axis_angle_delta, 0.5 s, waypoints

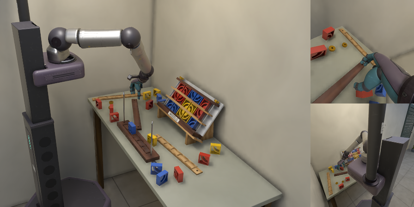R 520 37 100, 1 2 -100, 7 100 2, 65, tips 15 6 124, 24 87 125, 7 87 125, -10 40 66, -21 39 60. Base. Camera -419 -1515 960, 51 73 -45, 83 -56 4

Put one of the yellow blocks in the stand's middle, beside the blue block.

position: 5.1 3.3 0.5; rotation: 0.01 0.10 1.00 1.1; gripper: 6.6; thumb: 0.0 -0.1 0.0; index: 0.0 0.0 0.0; middle: 0.0 0.0 0.0; ring: 0.0 0.0 0.0; little: 0.0 0.0 0.0
base: 0.0 0.0 0.0
